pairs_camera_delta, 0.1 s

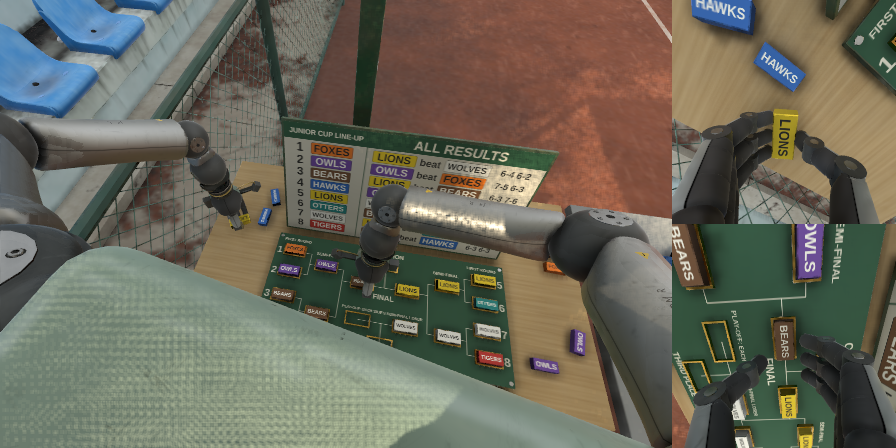R 83 144 760, -1 50 87, 16 -86 49, 37, tips 0 -28 145, 23 26 147, 0 26 147, -23 27 147. L -290 -13 863, 0 49 87, 36 81 -46, 20, tips 0 19 144, 23 -19 146, 0 -19 147, -23 -18 147. Base. Head 20 60. Camera 799, 0 -49 -87

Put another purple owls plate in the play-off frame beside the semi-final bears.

R: position x=+48 y=+8 z=-13 rotation rx=-0.1 ry=-3.2 rz=-5.7 grip=+1 thumb thumb_x=+0 thumb_y=+0 thumb_z=+0 index index_x=+0 index_y=+0 index_z=+0 middle middle_x=+0 middle_y=+1 middle_z=+0 ring ring_x=+0 ring_y=+0 ring_z=+0 | L: position x=+27 y=+0 z=-17 rotation rx=-0.1 ry=+6.8 rz=+12.8 grip=-15 thumb thumb_x=+0 thumb_y=-24 thumb_z=-11 index index_x=+0 index_y=+13 index_z=-5 middle middle_x=+0 middle_y=+14 middle_z=-5 ring ring_x=+0 ring_y=+13 ring_z=-4 | base forward=+0 left=+0 turn_left=+0.0 | head pan=-0.1 tilt=-0.1
